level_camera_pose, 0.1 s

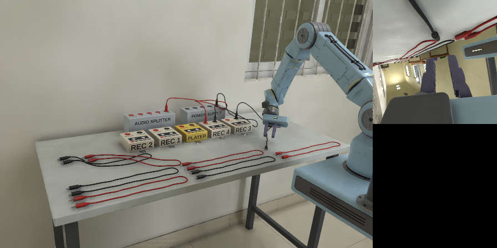R 357 461 1222, -25 64 -73, 94 -1 -34, 20. Base. Camera 519, 2 33 94, 100 -5 0
R589615555475564427594499466020 B500500500

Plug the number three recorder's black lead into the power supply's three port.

R588623553478564426595499470020
